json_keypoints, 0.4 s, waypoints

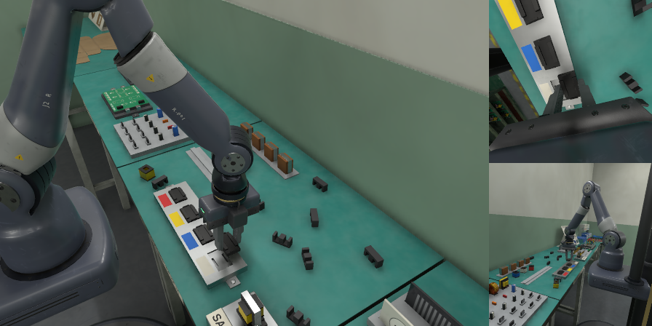R 382 -132 45, -8 5 -100, 100 1 -8, 31. Base. Camera 170 -627 618, 38 72 -58, 87 -49 -5
{"arm": {"points": [392.0, -138.7, 164.8, 356.4, -132.6, 47.6, 407.3, -132.3, 43.2]}, "base": [0.0, 0.0, 0.000]}

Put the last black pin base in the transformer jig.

{"arm": {"points": [366.1, -152.1, 158.1, 345.9, -144.8, 39.6, 365.8, -144.7, 37.9]}}
